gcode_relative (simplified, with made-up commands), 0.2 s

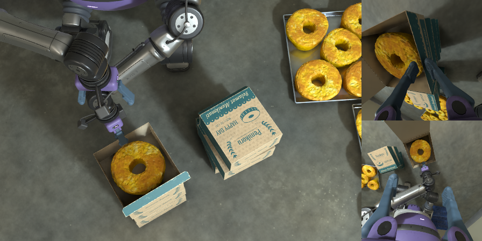R 510 56 766, 0 0 -100, 0 -100 0, 100. L 475 26 374, 27 18 -94, -79 -51 -33, 16. Camera 965 295 1834, -35 -5 -94, -3 100 -5

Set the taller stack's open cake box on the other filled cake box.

T2 G91 G1 X-0.9 Y-1.2 Z-15.2
